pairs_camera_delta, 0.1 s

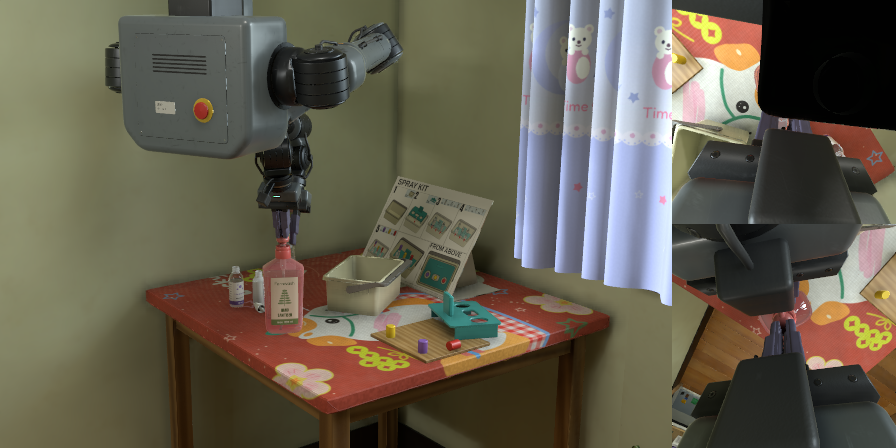R -129 18 2243, 4 87 49, 99 4 -16, 7. L -120 39 2295, -8 98 -17, -98 -4 20, 17. Base. Camera 815, 0 -97 -24

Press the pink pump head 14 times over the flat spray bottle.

R: position x=-1 y=-12 z=-3 rotation rx=-0.1 ry=+0.1 rz=+0.1 grip=-2 | L: position x=-1 y=+0 z=+0 grip=-17 | base forward=+0 left=+0 turn_left=+0.0
